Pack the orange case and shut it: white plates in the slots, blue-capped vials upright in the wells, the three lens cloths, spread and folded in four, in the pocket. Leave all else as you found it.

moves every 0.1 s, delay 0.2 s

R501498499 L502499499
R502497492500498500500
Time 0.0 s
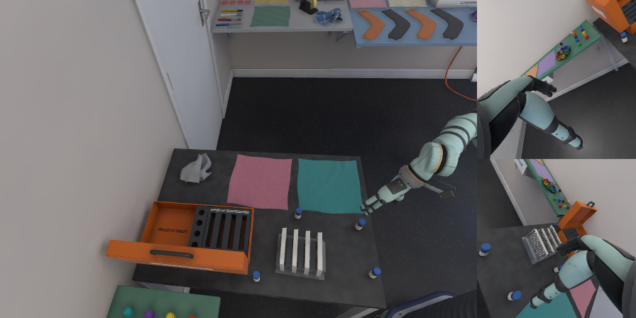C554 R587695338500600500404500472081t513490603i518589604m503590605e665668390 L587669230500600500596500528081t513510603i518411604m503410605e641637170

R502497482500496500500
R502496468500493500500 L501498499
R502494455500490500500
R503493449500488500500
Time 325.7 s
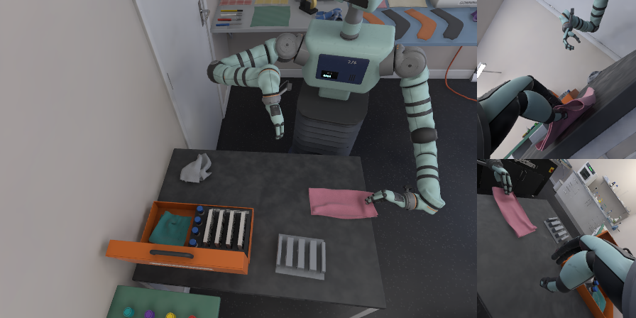C554 R519702423500600500516500401036t513515604i518564605m504564605e461680492 L603749370422562506562579495000t512469605i515457606m503460606e669730433

L501499501
L501499501
L501499501
L501499501
L501500501m502508496
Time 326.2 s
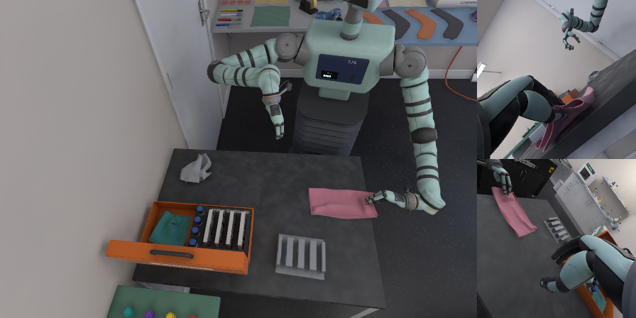C554 R519702423500600500516500401036t513515604i518564605m504564605e461680492 L604749370422562506562579495000t512468605i518458605m502460606e669730433

hold
L501499501
L501499501
L501500501
hold
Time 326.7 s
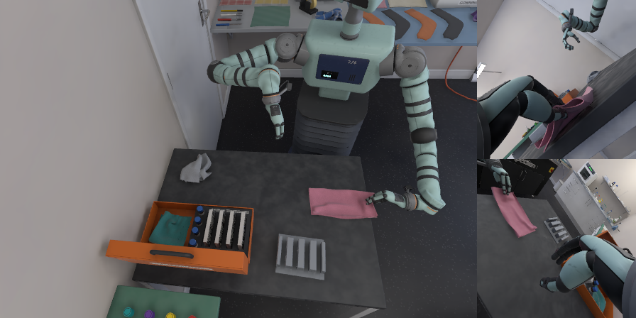C554 R519702423500600500516500401036t513515604i518564605m504564605e461680492 L604749370422562506562579495000t512468605i518458605m503460606e669730433

L501499501
L501499501
L501499501
L501499501
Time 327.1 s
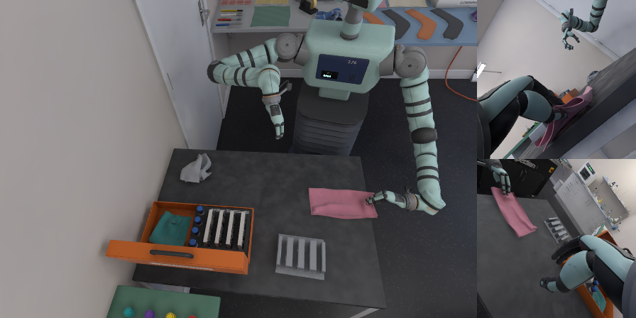C554 R519702423500600500516500401036t513515604i518564605m504564605e461680492 L604750370422562506562579495000t512468605i518458605m503460606e669730433

L501500501
hold
L501499501
hold
L501499501
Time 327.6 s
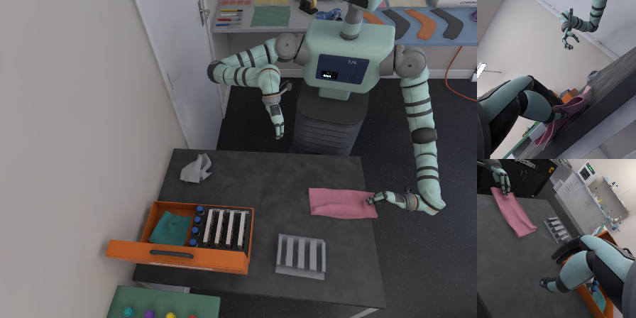C554 R519702423500600500516500401036t513515604i518564605m504564605e461680492 L605750370422562506562579495000t512468605i518458605m503460606e669730433

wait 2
L497491501500500498500
L493482502500500494500
L490474502499500491500
L487468502499500489500
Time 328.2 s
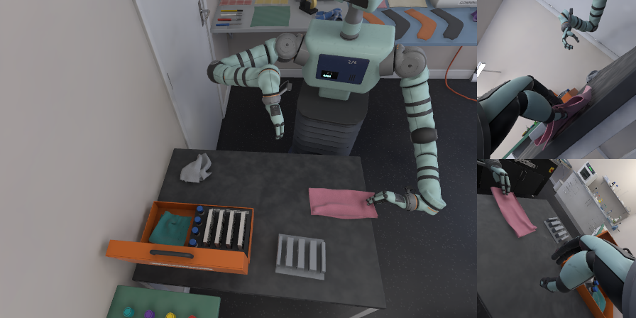C554 R519702423500600500516500401036t513515604i518564605m504564605e461680492 L604748370423564506564577495000t512468605i518458605m503460606e671730433

L485465503499500489500
L483466503499500490500
L482468503499500489500
L481469503499500487500
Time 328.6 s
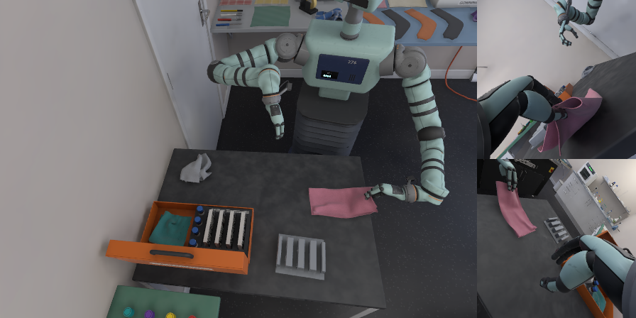C554 R519702423500600500516500401036t513515604i518564605m504564605e461680492 L598736371435576505576565494000t512468605i518458605m503460606e675724429

L480469503499500486500
L479470503499500486500
L478470503499500486500
L477470503499500486500
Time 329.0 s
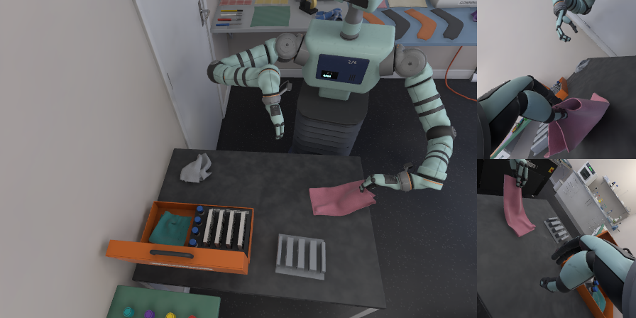C554 R519702423500600500516500401036t513515604i518564605m504564605e461680492 L590723372452588503587548493000t512468605i518458605m503460606e675713419

L477469503499500486500
L477469504499499487500
L477470504499498488500
L477470504500497489500
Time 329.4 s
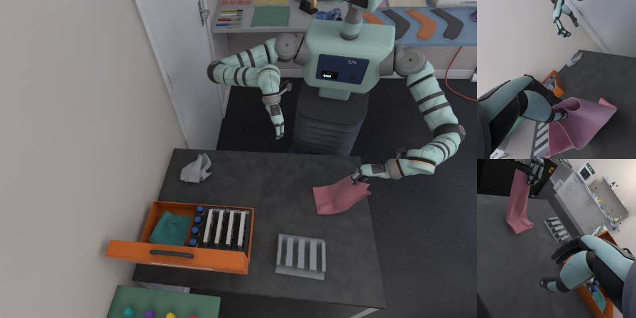C554 R519702423500600500516500401036t513515604i518564605m504564605e461680492 L580711373472596502596528493000t512468605i518458605m503460606e667698407

L478470503500496490500
L479470503499495490500
L486471503499494490500
L494474503500492491500
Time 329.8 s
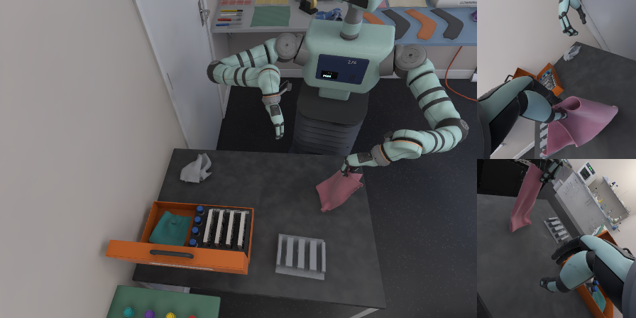C554 R519702423500600500516500401036t513515604i518564605m504564605e461680493 L570698374489599501599511498000t512468605i518458605m503460606e656683401

L500482502500489495500
L503490501500486498500
L505494501500485500500
L506494501500484501500
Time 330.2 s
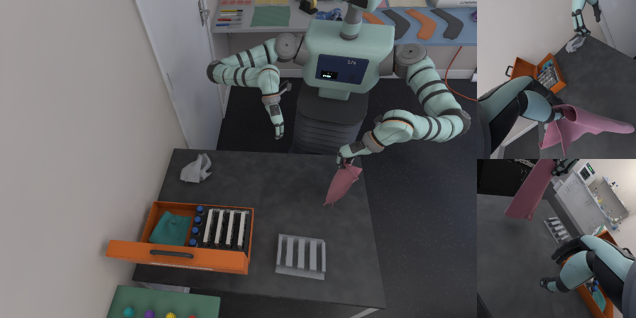C554 R518702423500600500516500401036t513515604i518564605m504564605e461680493 L568690374500600500599500512000t512468605i518458605m503460606e654673399

L507494501500484500500
L507494501500485500500
L507495502500485500500
L509495501500485500500
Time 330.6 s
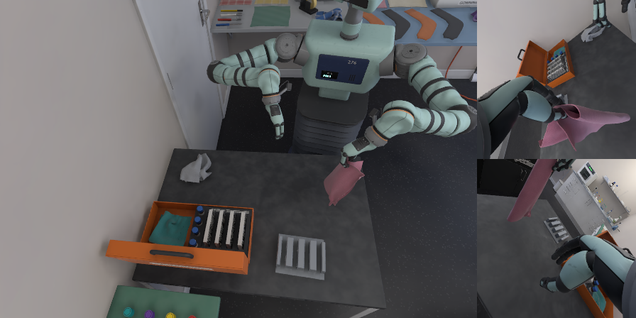C554 R519702423500600500516500401036t513515604i518564605m504564605e461680493 L570688374500600500593500536000t512468605i518458605m503460606e658670400

L510495501500485500500t503476490
L510495501500484500500
L510494501500484500500
L510495501500485500500
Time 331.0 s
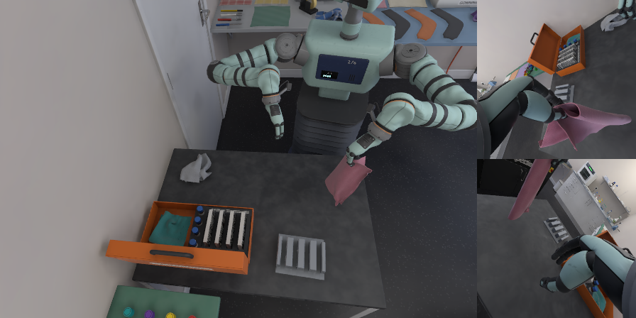C554 R519702423500600500516500401036t513515604i518564605m504564605e461680493 L574686374500600500582500557000t512468605i518458605m503460606e662666400

L510495501500485500500
L510495501500484500500
L511494501500484499500
L510494501500485499500
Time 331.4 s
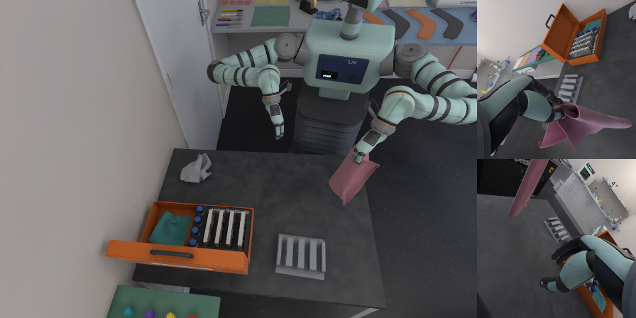C554 R519702423500600500516500401036t513515604i518564605m504564605e461680493 L577685374500600500568500573000t512468605i518458605m503460606e664662401

L510495501500485500500
L510495501500484500500
L510494501500485500500i497516492
L510494501500485500500
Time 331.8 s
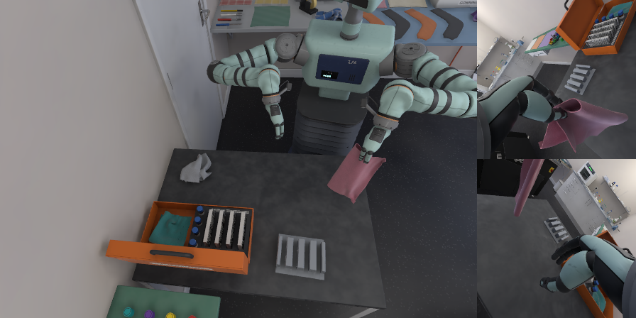C554 R519702423500600500516500401036t513515604i518564605m504564605e461680493 L582683374500600500549500587000t512468605i518458605m503460606e666657402

L511495501500484500500
L510495501500485500500
L509495501500486499500t503476490
L508496501500488499500
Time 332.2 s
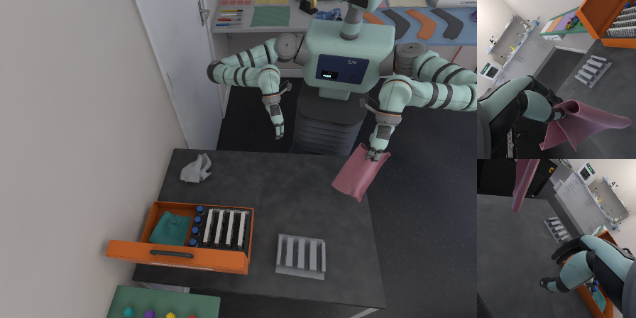C554 R519702423500600500516500401036t513515604i518564605m504564605e461680493 L586681374500600500524500597000t512467605i519458605m503460606e666650404

L506496501500491500500
L504497501500494500500
L503498501
hold
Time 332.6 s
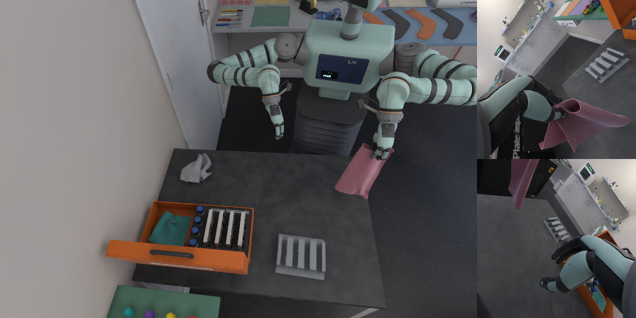C554 R519702423500600500516500401036t513515604i518564605m504564605e461680493 L589680374500600500508500600000t512467605i519458605m503460606e665646405

hold
hold
hold
hold
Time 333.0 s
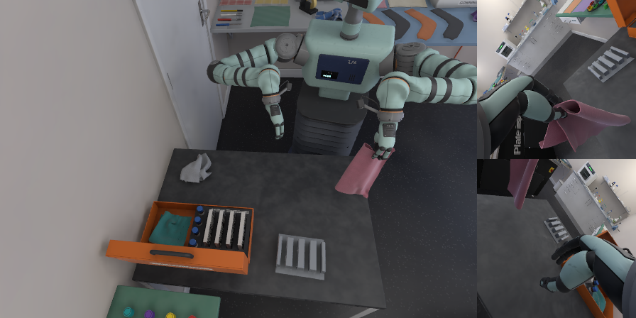C554 R519702423500600500516500401036t513515604i518564605m504564605e461680493 L589680374500600500507500600000t512467605i519458605m503460606e665646405

hold
L501498501
hold
B502499496
L501498501500499500500 B506494484
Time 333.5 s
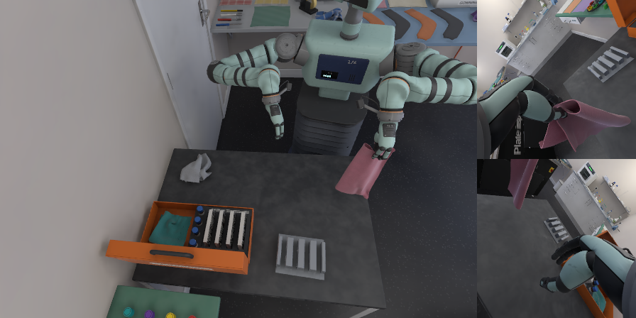C554 R519702423500600500516500401036t513515604i518564605m504564605e461680493 L589680374500600500507500600000t512467605i519458605m503460606e665646405

L499499500 B512488469
B517483455
B521478443
B523474435
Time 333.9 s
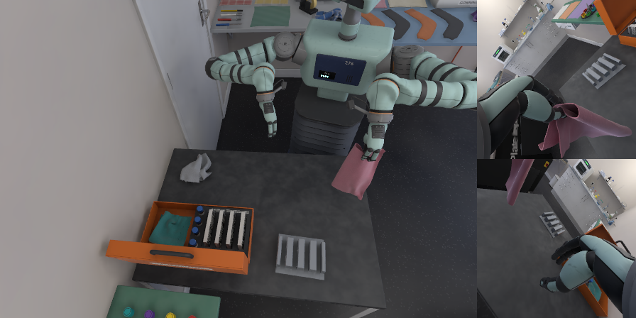C554 R506701427499600500507500400036t513515604i518564605m504564605e454681501 L573680372500600500515500599000t512467605i519458605m503460606e649646396

B525473431
B525473431
B524474434
B522477441
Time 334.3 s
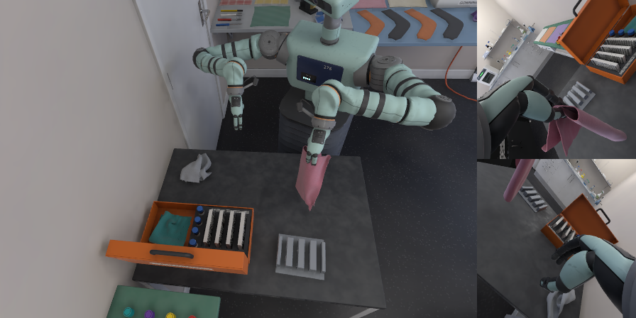C554 R475702441500600500487500401036t513515604i518564605m504564605e441680525 L529680374500600500534500594000t512467605i519458605m503460606e611646381

B518481452
B513486465
B507492480
B503497491
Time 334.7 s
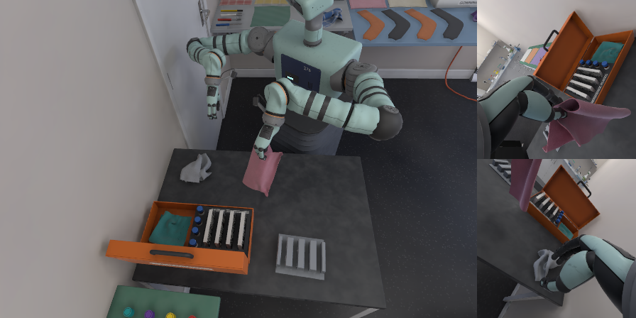C554 R455702456500600500472500404036t513515604i518564605m504564605e434680543 L498680381501600500548500588000t512467605i519459605m503460606e581645376

B505498487
B511495472
B517492458
B521489446
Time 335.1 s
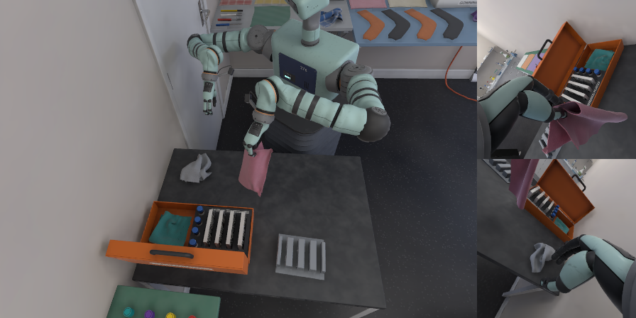C554 R454701460499600500468499405036t513515604i518564605m504564605e434680546 L493679383500600500552500586000t512467605i519459605m503460606e575645375

B524487437
B526486432
B526485432
B524486436
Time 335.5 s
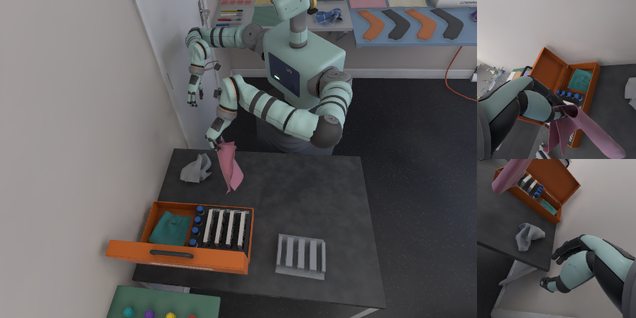C554 R433702479500600500450500413036t513515604i518564605m504564605e434680569 L457680396501600500568500574000t512467605i519459605m503459606e535646372

B521488443
B518491453
B513494467
B506497483
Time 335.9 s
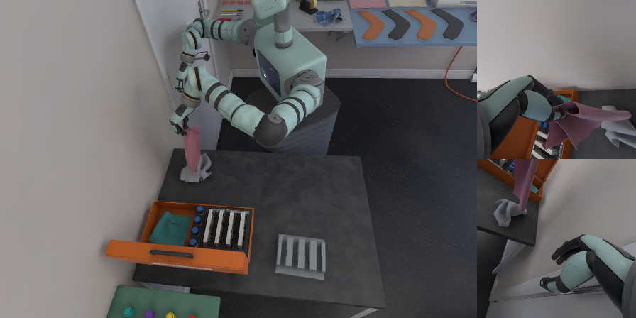C554 R421702499500600500436500424036t513515604i518564605m504564605e437680588 L430680414500600500580500561000t512467605i519459605m503459606e503645376

hold
hold
hold
hold
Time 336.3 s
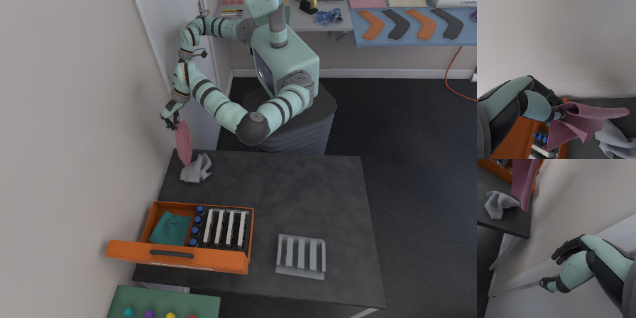C554 R420701503499600500433500426036t513515604i518564605m504564605e438680591 L426680417500600500581500558000t512467605i519459605m503459606e498645377

hold
hold
hold
hold
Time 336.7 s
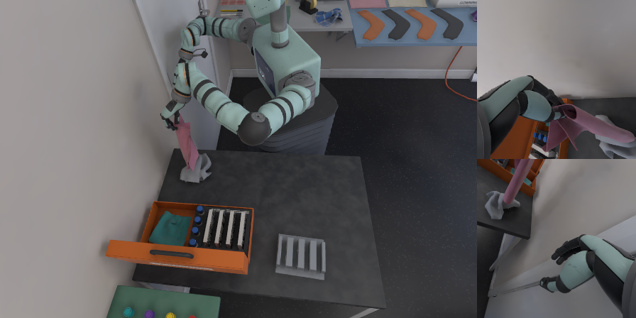C554 R420702502500600500433500426036t513515604i518564605m504564605e438680591 L426680417500600500581500558000t512467605i519459605m503459606e497646377

hold
hold
hold
hold
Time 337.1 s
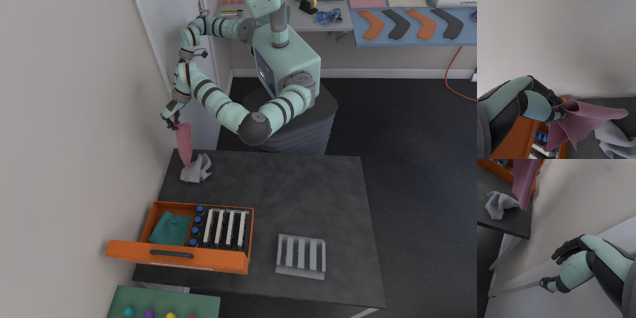C554 R420702502500600500433500426036t513515604i518564605m504564605e438680591 L426680417500600500581500558000t512467605i519459605m503459606e498646377

hold
hold
hold
hold
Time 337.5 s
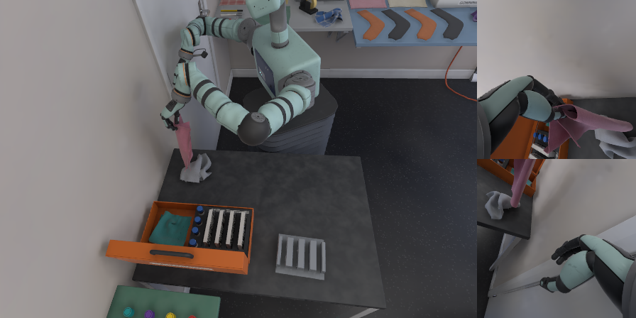C554 R420702502500600500433500426036t513515604i518564605m504564605e438680591 L426680417500600500581500558000t512467605i519459605m503459606e498646377

hold
hold
hold
hold
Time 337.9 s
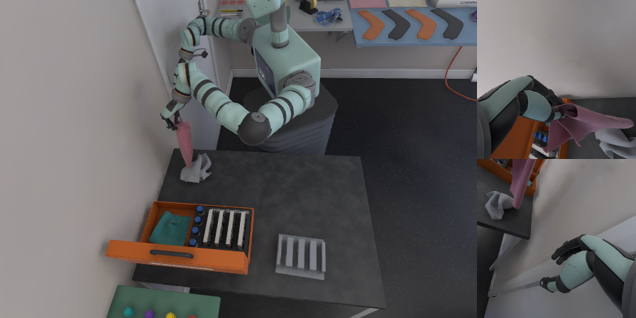C554 R420702502500600500433500426036t513515604i518564605m504564605e438680591 L426680417500600500581500558000t512467605i519459605m503459606e498646377

hold
hold
hold
hold
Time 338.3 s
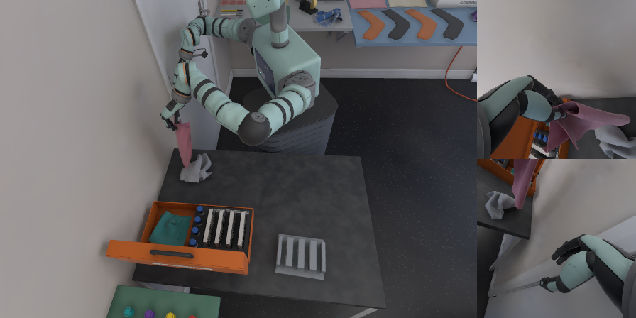C554 R420702502500600500433500426036t513515604i518564605m504564605e438680591 L426680417500600500581500558000t512467605i519459605m503459606e498646377

hold
hold
hold
hold
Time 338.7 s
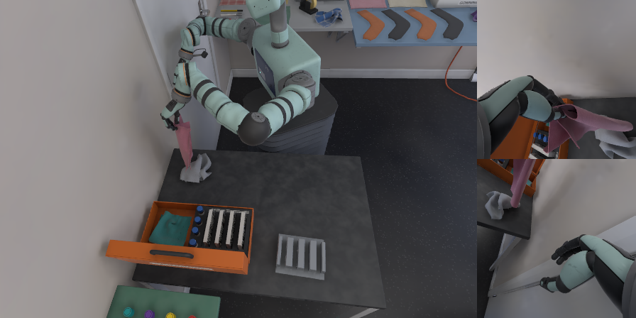C554 R420702502500600500433500426036t513515604i518564605m504564605e438680591 L426680417500600500581500558000t512467605i519459605m503459606e498646377

hold
hold
hold
hold
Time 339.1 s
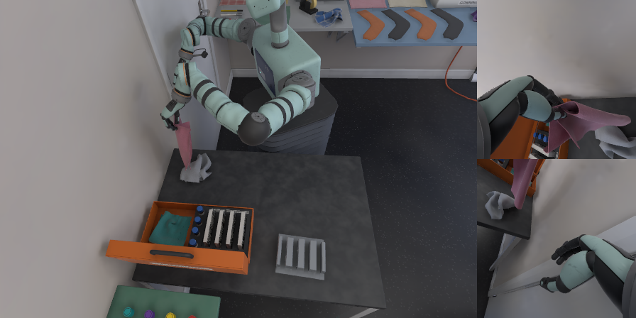C554 R420702502500600500433500426036t513515604i518564605m504564605e438680591 L426680417500600500581500558000t512467605i519459605m503459606e498646377

hold
hold
hold
hold
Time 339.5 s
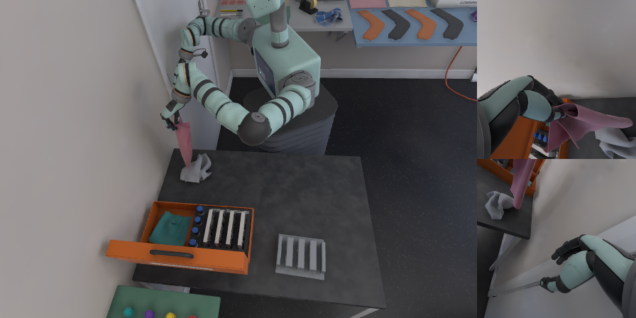C554 R420702502500600500433500426036t513515604i518564605m504564605e438680591 L426680417500600500581500558000t512467605i519459605m503459606e498646377

hold
hold
L500499496500497500500
L499500490499494501500
L498501485499491501500
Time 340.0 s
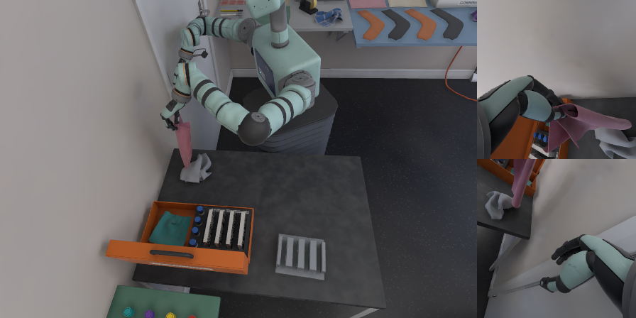C554 R420702502500600500433500426036t513515604i518564605m504564605e438680591 L426680416500600500581500559000t512467605i519459605m503459606e498645377

L497501481499489501500
L496501479498488502500
L496501480498487502500
L496502481499487502500
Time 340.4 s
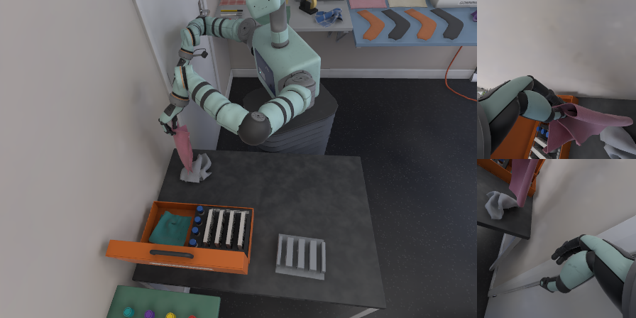C554 R420702502500600500433500426036t513515604i518564605m504564605e438680591 L424681409499600498572502570000t512467605i519459605m503459606e498645377

L496503480498487502500
L496504480497487502500
L497505480497488502500
L497507480497488501500
